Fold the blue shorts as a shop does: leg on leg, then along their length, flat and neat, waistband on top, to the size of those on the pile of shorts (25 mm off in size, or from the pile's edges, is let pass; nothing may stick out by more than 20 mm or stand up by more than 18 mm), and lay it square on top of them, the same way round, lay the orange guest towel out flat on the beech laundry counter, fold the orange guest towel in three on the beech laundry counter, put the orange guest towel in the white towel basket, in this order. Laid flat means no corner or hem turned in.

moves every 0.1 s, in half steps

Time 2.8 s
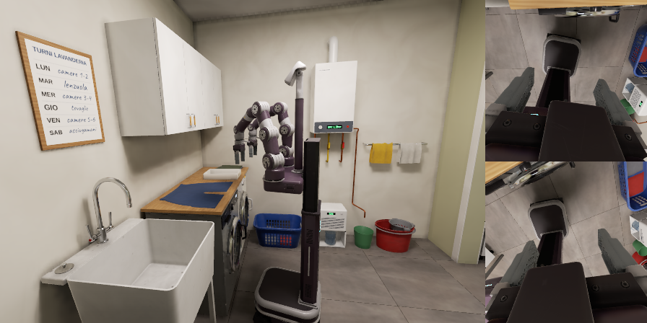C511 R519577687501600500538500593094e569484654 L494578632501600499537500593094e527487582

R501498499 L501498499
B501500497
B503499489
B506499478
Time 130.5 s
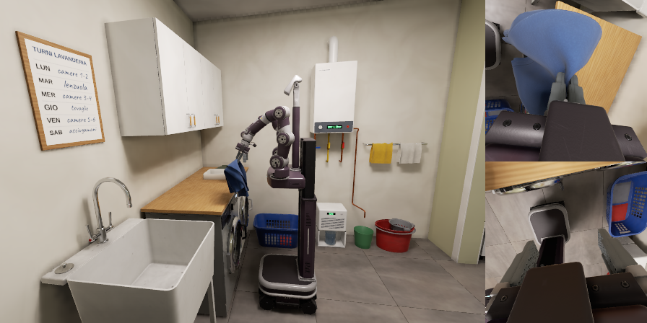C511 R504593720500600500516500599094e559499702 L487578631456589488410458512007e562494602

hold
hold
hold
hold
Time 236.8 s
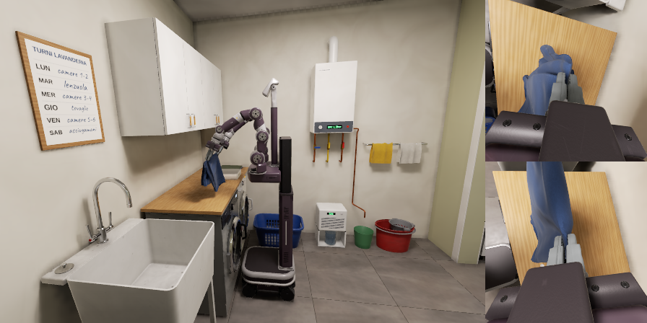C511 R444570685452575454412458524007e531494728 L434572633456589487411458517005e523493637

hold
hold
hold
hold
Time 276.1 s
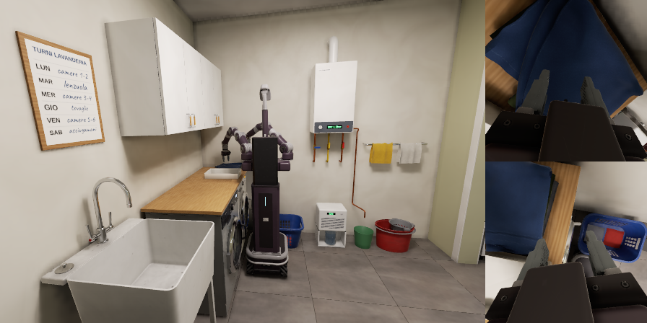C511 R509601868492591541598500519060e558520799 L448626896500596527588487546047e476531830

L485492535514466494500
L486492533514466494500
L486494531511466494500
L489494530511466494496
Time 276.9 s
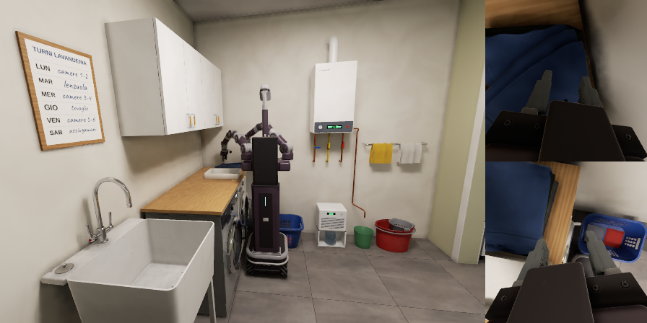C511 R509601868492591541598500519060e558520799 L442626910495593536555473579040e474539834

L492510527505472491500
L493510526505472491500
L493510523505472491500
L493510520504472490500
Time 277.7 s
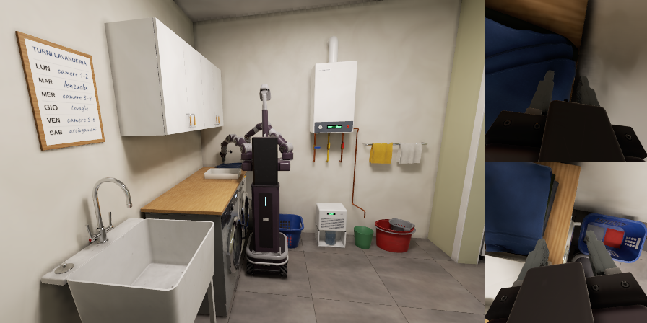C511 R509601868492591541598500519060e558520799 L439631918492593537521465591037e473551839

L501496499
hold
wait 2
L503502500
L503510503
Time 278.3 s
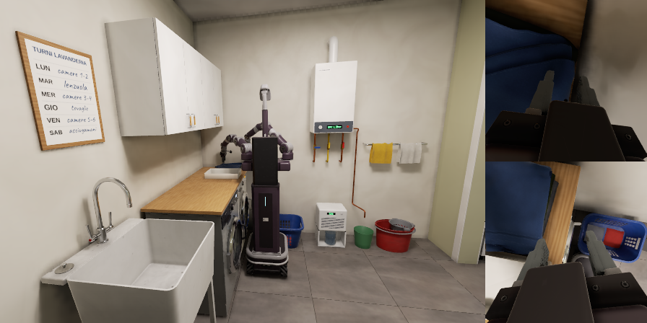C511 R509601868492591541598500519060e558520799 L439631919493592538521465591037e473552839

L502516507
L500518508
L500522508
L500522508
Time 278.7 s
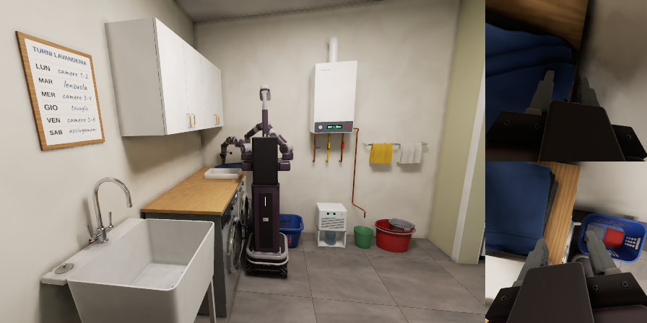C511 R509601868492591541598500519060e558520799 L439635921493593537521465591037e472558841

L500520508
L502516507
L503512505501498501500
L503506503
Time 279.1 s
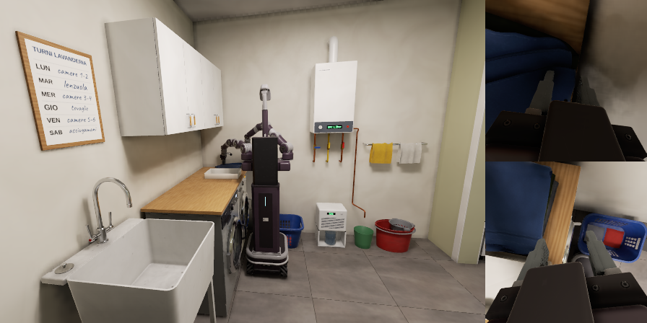C511 R509601868492591541598500519060e558520799 L439639923492592537520465591037e472564842

L503504500
hold
hold
L501502499501500499492
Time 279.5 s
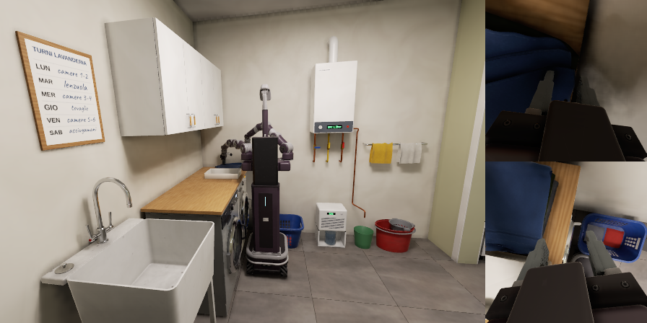C511 R509601868492591541598500519060e558520799 L439640923492592537520465591037e472565842

hold
hold
hold
L501500499501500501490
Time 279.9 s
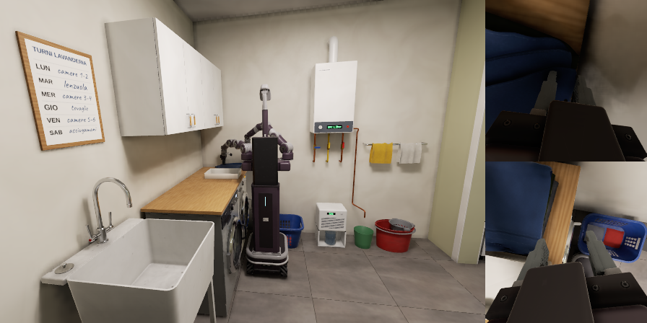C511 R509601868492591541598500519060e558520799 L439640923492592538520465591029e472565842

L501502499501500501490
hold
L503498497
hold
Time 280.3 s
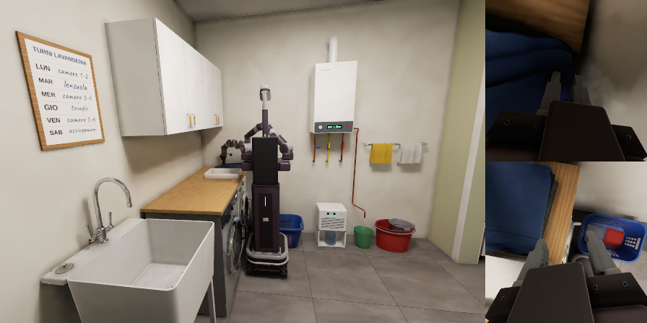C511 R509601868492591541598500519060e558520799 L439640923492592538520464591019e472565842

L501500499500500500493
hold
L503498497
hold
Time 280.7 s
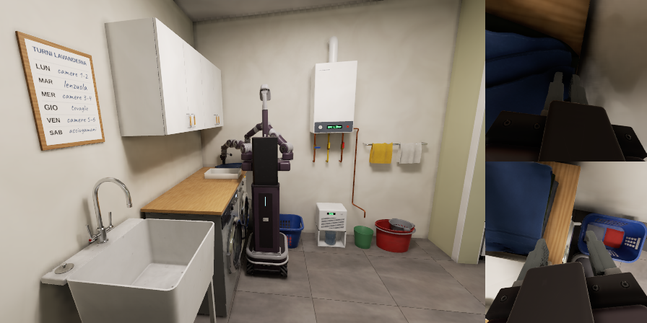C511 R509601868492591541598500519060e558520799 L438640923492592538520465591013e472565842

L503498497500500500495
hold
L501498499500500500503
hold
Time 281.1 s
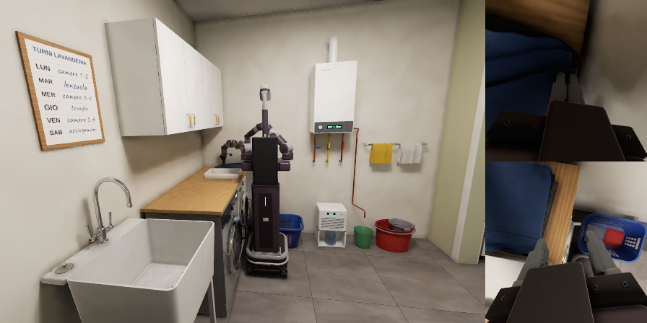C511 R509601868492591541598500519060e558520799 L439641923492592537520465591007e472566842

L503498497501500501495
hold
hold
hold
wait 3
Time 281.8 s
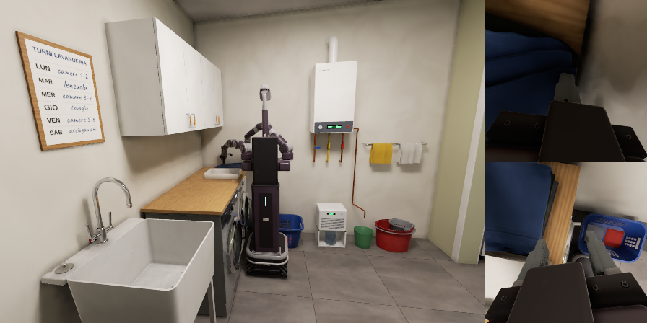C511 R509601868492591541598500519060e558520799 L439641923492592538520464591000e472565842

hold
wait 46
L501484490501500499500
L500472482
L500464476
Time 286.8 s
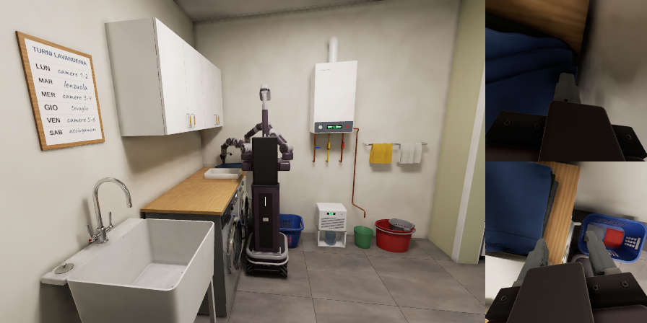C511 R509601868492591541598500519060e558520799 L438637921492592538520464591000e472561841

L498466472
L491472468495500503500
L485480463489498506500
L476484460488498508500
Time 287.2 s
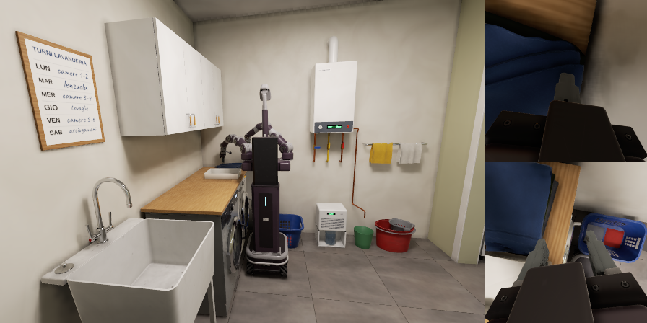C511 R509601868492591541598500519060e558520799 L436633915490593534520468593000e472552839

L469486456488498508500
L466486454488498508500
L465488452486498509500
L466490454486498509500
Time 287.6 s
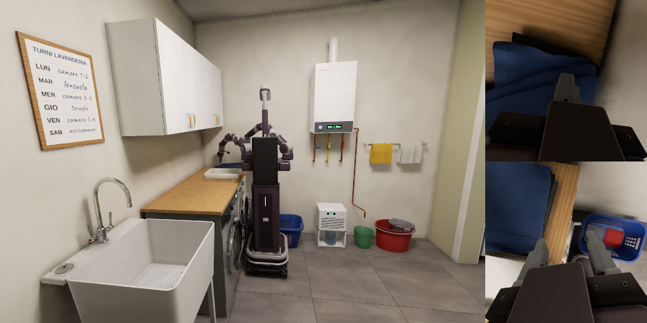C511 R509601868492591541598500519060e558520799 L428631906484595526521478595000e470547836

L472494456488498508500
L476500457489498506500
L480504456490500502500
L483508458490500499500
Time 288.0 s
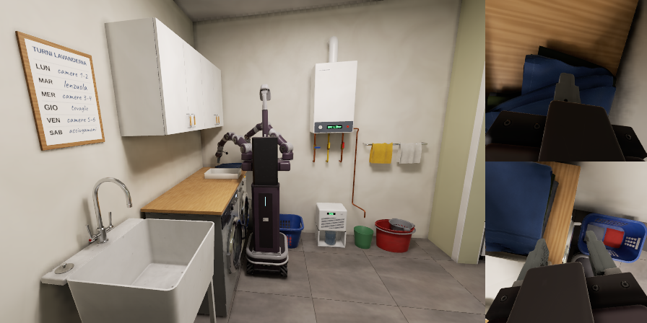C511 R509601868492591541598500519060e558520799 L424631899481596520521485597000e468545834

L486512461490500499500
L490516467489500501500
L493516475490500499500
L496516486493500499500
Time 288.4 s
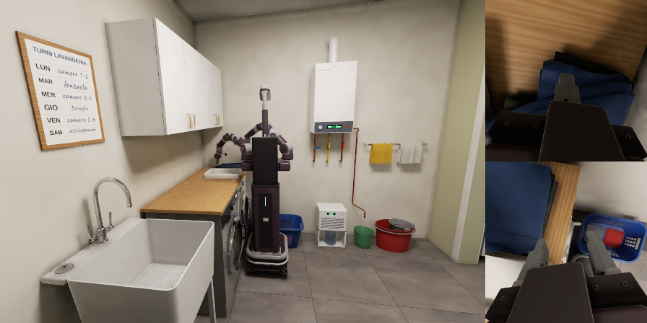C511 R509601868492591541598500519060e558520799 L421635892482598512521492597000e466546833

L501518493
L503518494
L503516497
L501516496
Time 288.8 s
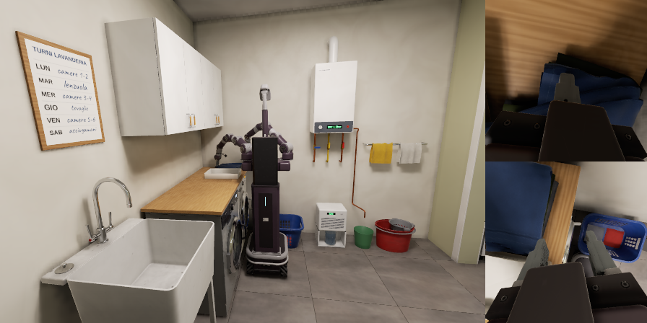C511 R509601868492591541598500519060e559520799 L421639891482598511521493597000e466549834

L503518497
L503514497
L501510499
hold
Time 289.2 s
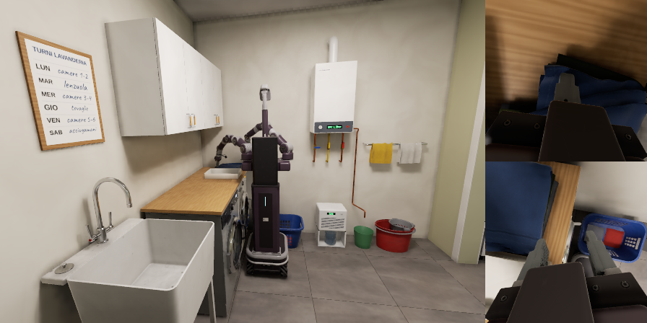C511 R509601868492591541598500519060e558520799 L421642891482598511521493597000e465552834

hold
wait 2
L503500497
hold
L503502497
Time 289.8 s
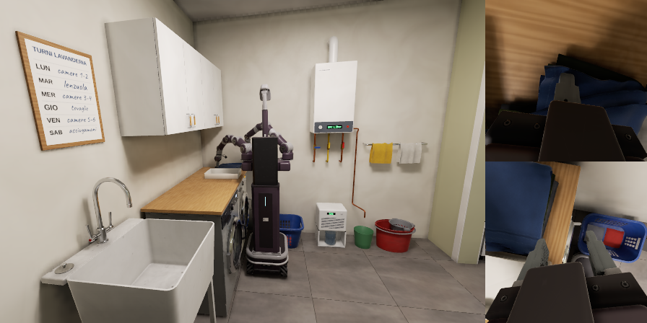C511 R509601868492591541598500519060e558520799 L421643891482598511521493597000e465552834

L503502497
hold
L501502496
hold
L503502494
L504502490500498500500
L504502487
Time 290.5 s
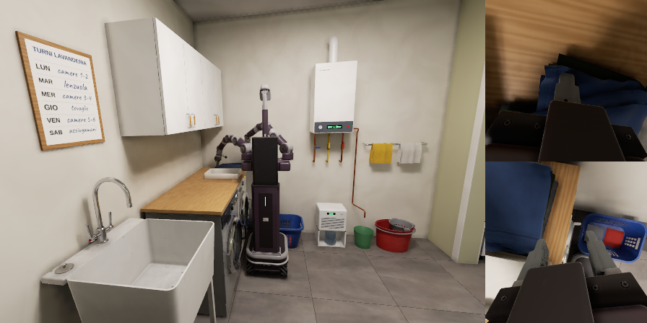C511 R509601868492591541598500519060e558520799 L421643891481598511521493598000e465551834

L504502487500498500500
L502502486500498500500
L503502484
L503502484499496499500
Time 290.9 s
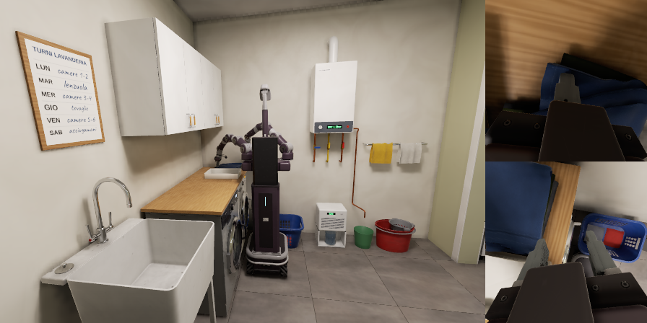C511 R509601868492591541598500519060e558520799 L421643889481598512520492598000e465550833

L503502484
L503502484
L503502484500498500500
L503502484
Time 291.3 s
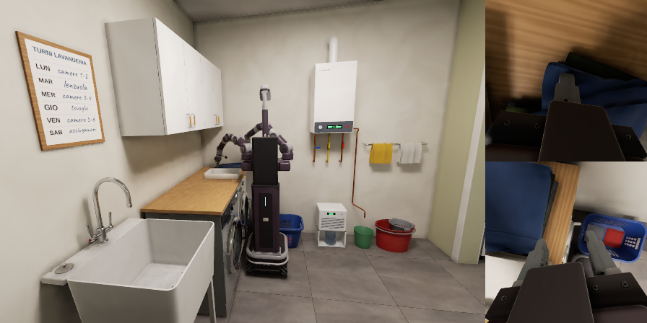C511 R509601868492591541598500519060e558520799 L421643887481598511518492598000e465548833

L503502484500496500500
L504502487
L502502489
hold
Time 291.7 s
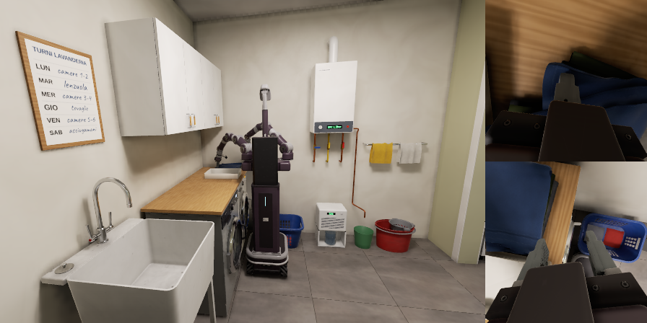C511 R509601868492591541598500519060e558520799 L422643886481598511516492598000e465547832

hold
hold
L503488497499496501500
L503478497497494503500
L501470499497492506500
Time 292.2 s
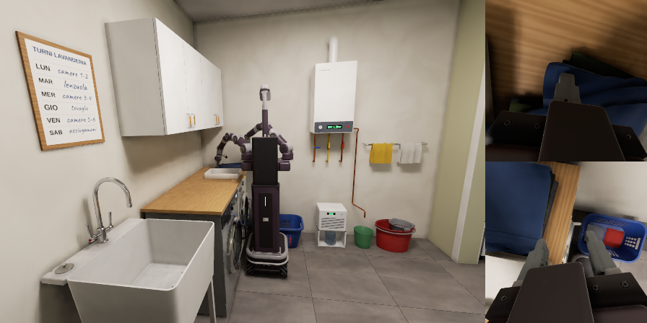C511 R509601868492591541598500519060e558520799 L422641885480597510514493599000e466545832

L503470503499492507500
L508478512499488510500
L511486521501482511500
L516492530499478513500
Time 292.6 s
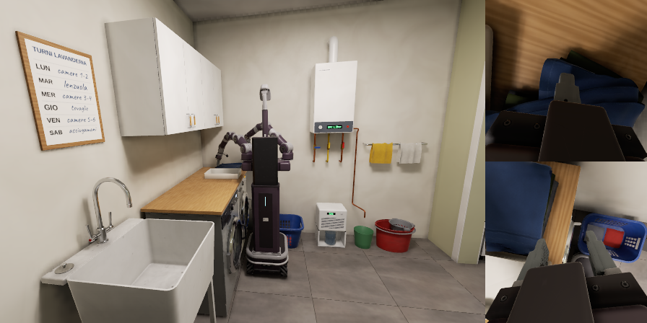C511 R509601868492591541598500519060e558520799 L423637888473596507506494600000e469544834

L519492539501478514500
L519496536501478514500
L514496529502480513500
L508500518500488508500
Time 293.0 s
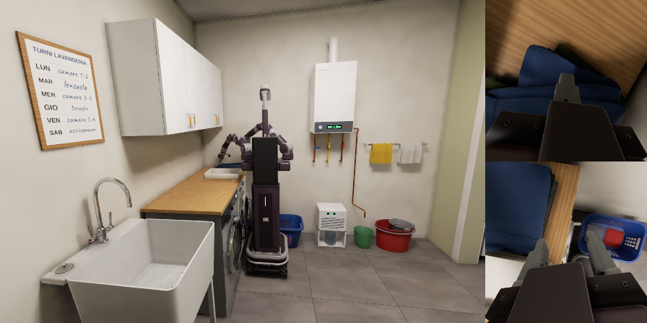C511 R509601868492591541598500519060e558520799 L426636895464593502490494599000e474550839

R501498496 L506506508500496503500
L503512503
L503516503
L503516503
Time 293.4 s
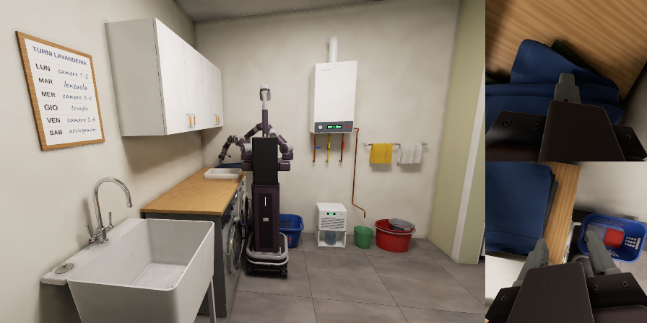C511 R509601868492591541598500519060e558520799 L426639897463593501488494599000e475554841

L504512501
L503506500
hold
hold
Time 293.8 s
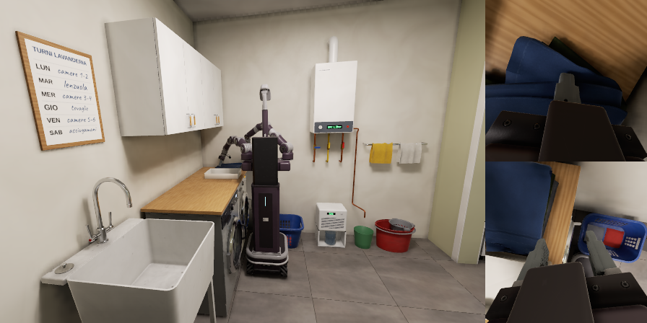C511 R509601868492591541598500519060e558520799 L427641898462593501489494599000e475556841

L501498496
hold
L503500497
L503500497
L503502497
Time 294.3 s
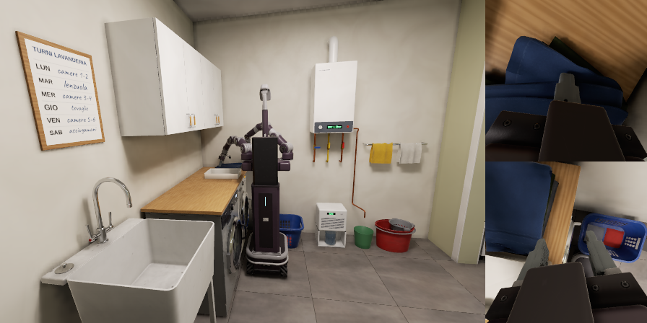C511 R509601868492591541598500519060e558520799 L427642898462593501489494599000e475556841

L501502499
L501502499
hold
L501502499
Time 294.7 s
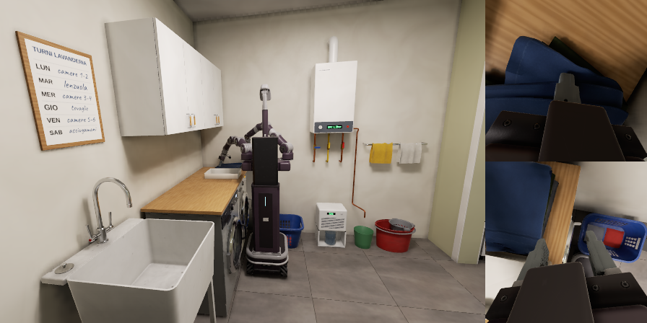C511 R509601868492591541598500519060e558520799 L427642898462593501489494599000e475556841

L501502501
L502502504500502500500
L502502507
L503502508
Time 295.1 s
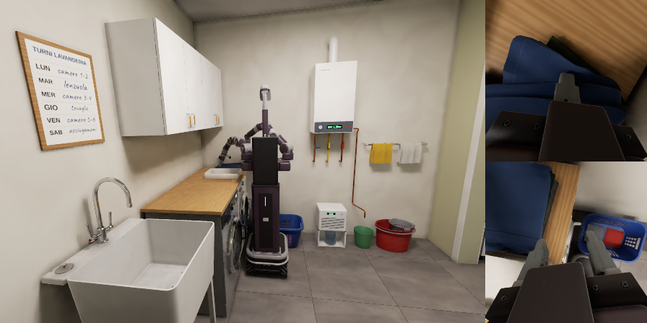C511 R509601868492591541598500519060e558520799 L427642899462593501489494599000e475558842

L502502510500502500500
L502502510500504500500
L502502510
L502502510501504501500
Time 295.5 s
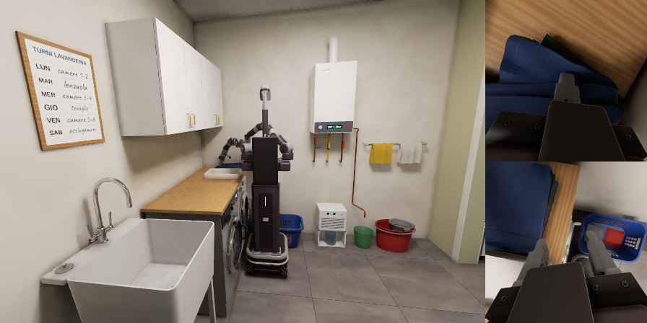C511 R509601868492591541598500519060e558520799 L427642901463593501491495599000e475561842

L502502510
L502502510
L502502510501502499500
L502502507
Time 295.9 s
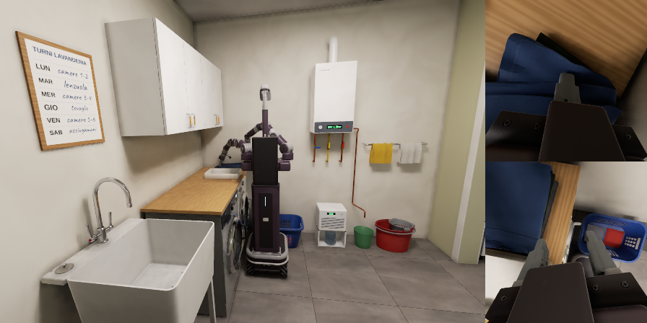C511 R509601868492591541598500519060e558520799 L427642903463593502493495600000e475563843

L500502506
L500502503501502501500
hold
hold
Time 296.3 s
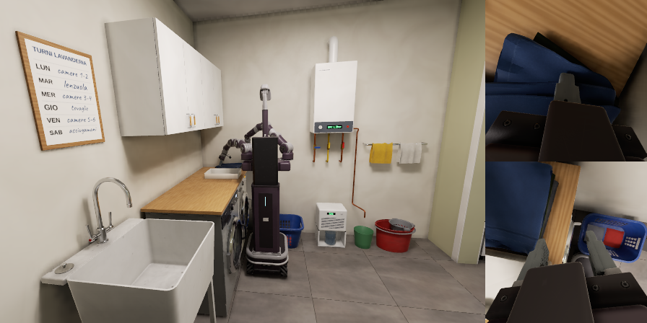C511 R509601868492591541598500519060e558520799 L427642904462593503494494600000e475564843

L503486497503504500500
L504476496504510498500
L503468494505512497500
L502468489505514497500
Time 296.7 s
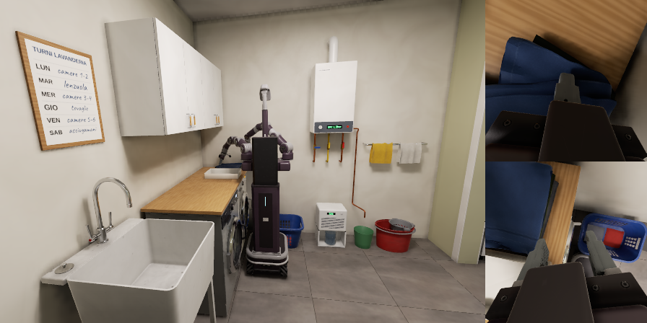C511 R509601868492591541598500519060e558520799 L427638904464593508500491600000e475557842

L495476479502516491500
L488484468499518486500
L479492457498518482500
L475494450496518480500
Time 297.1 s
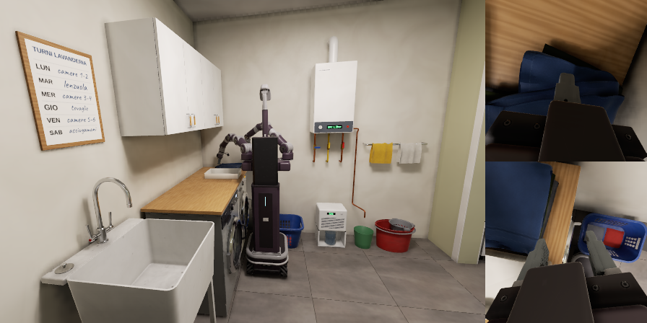C511 R509601868492591541598500519060e558520799 L424635897475596512512491599000e471549837

L476494455497518479500
L482494463498518482500
L489502477498512487500
L495508488
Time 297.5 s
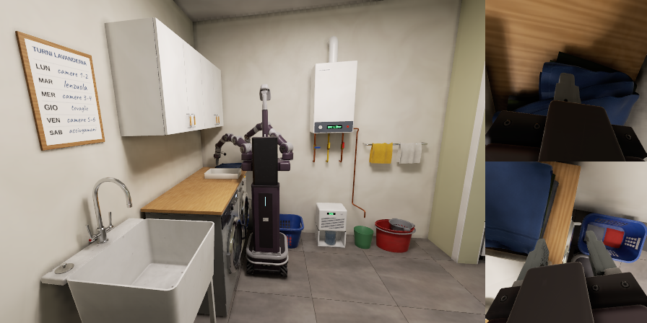C511 R509601868492591541598500519060e559520799 L420635891487598512521491597000e464548833

L498514493
L500520494
L498524493
L500524494
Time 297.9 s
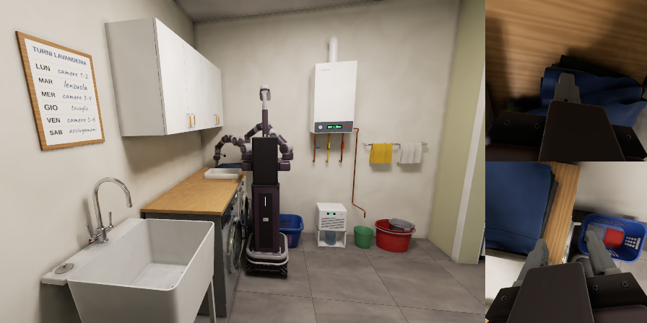C511 R509601868492591541598500519060e559520799 L419640890487598512521491597000e463551833

L500520494
L501516496
hold
hold
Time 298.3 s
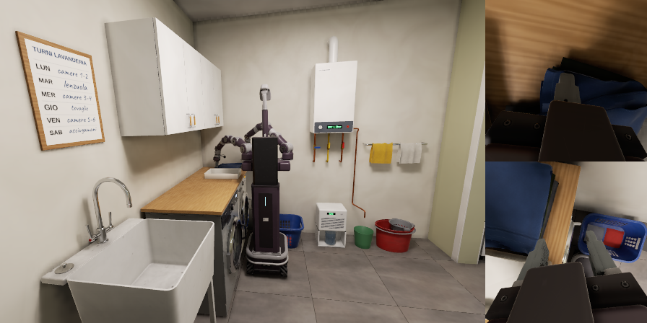C511 R509601868492591541598500519060e558520799 L419643890487598512521491597000e463553833

hold
hold
hold
L503502497
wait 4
L503504497
L501504496
L501502493
L501502490
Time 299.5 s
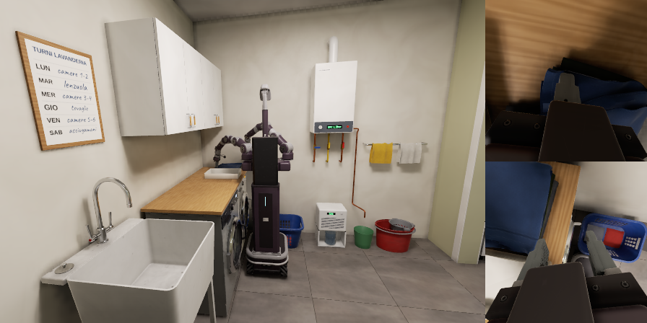C511 R509601868491591541598500519060e558520799 L419643889487598512521491597000e463553833

L502504489
L502504486
L503502484
L502504483
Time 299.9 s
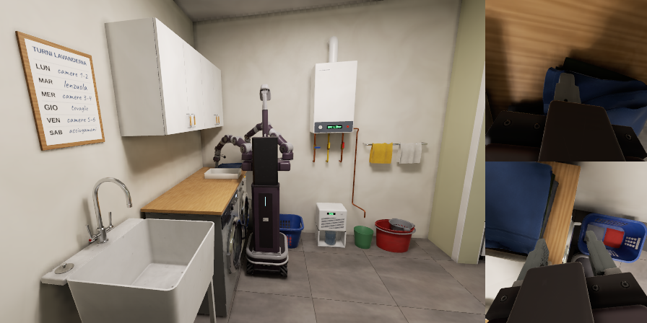C511 R509601868492591541598500519060e558520799 L419643888487598513521490597000e463551832

L503504484
L503504484
L503504484
L502504486
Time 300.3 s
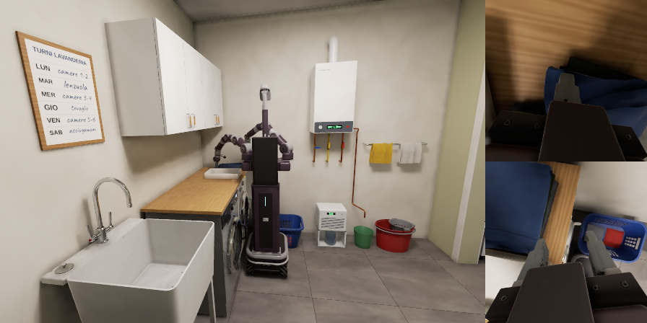C511 R509601868492591541598500519060e558520799 L419643886487598513521490597000e462550831

L504504487
hold
L502504491
hold
hold
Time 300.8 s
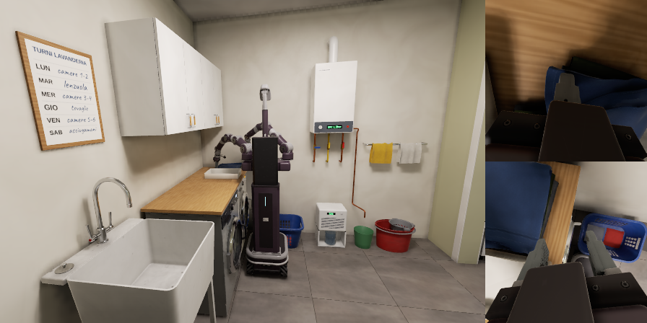C511 R509601868492591541598500519060e558520799 L419643885487598513521490597000e462549831

R522492506508504497500 L504490496500500500500
R543488515517508493500 L506476500501500501500
R553482518521510495500 L507466504503500503500
R552476517521510497500 L509468508504500504500
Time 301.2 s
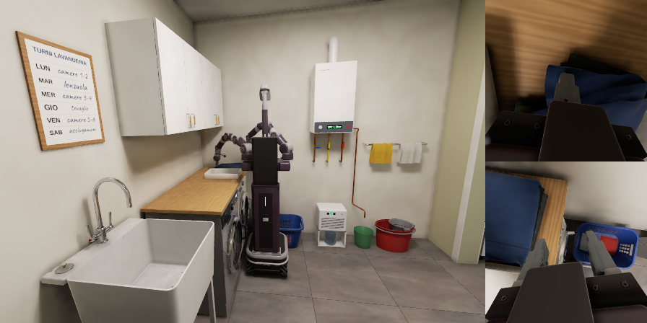C511 R517599872497586551599496514060e561517797 L420639886486598514521489597000e463546830

R549474517521508500500 L512480516506500503500
R546472517521506500500 L516494525509500502500
R545470519520504499500 L520500534509500502500
R543468515518502500500 L525502541509500502500
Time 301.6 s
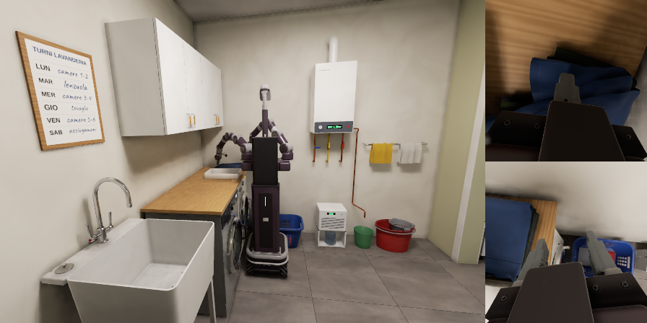C511 R526593876499577563599494509060e566512795 L423638892484597519521484596000e466545831

R543464512519502503500 L525502541510498504500
R542462510519502503500 L522504538510498504500
R540460509519500503500 L516502533507500501500
R539460508516500503500 L510504531507502498500
